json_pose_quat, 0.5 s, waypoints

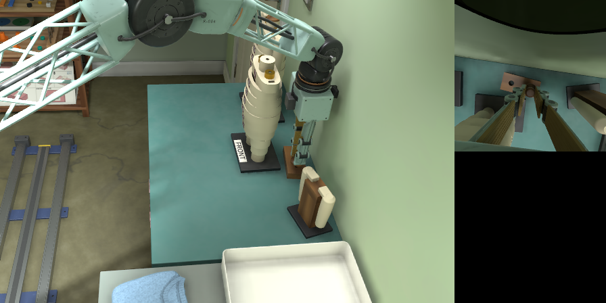R 1039 -274 75, 2 -1 -100, -62 -78 0, 24. Base. Camera 86 -809 1010, 57 48 -66, 68 -73 7
{"arm": {"position": [1.039, -0.274, 0.075], "rotation": [0.001, 0.944, -0.331, 0.010], "gripper": 0.024}, "base": [0.000, 0.000, 0.000]}

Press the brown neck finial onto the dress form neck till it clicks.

{"arm": {"position": [0.975, -0.282, 0.259], "rotation": [0.004, 0.911, -0.413, 0.006], "gripper": 0.011}}
